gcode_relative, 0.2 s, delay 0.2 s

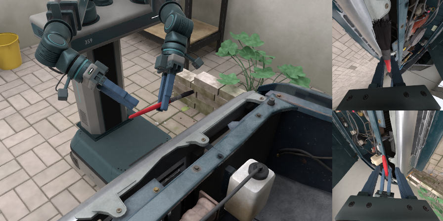R 591 -364 1009, 73 43 -53, -66 25 -71, 44. L 636 -297 988, 40 -67 -62, 78 -11 62, 16. Camera 1111 -755 1497, -56 55 -62, 70 71 0

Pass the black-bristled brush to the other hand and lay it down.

T1 G91 G1 X-0.8 Y-14.3 Z-2.0 A-0.2 B0.5 C-1.2 S44.2
T2 G91 G1 X6.4 Y-7.3 Z2.0 A-2.6 B2.4 C7.3 S0.0
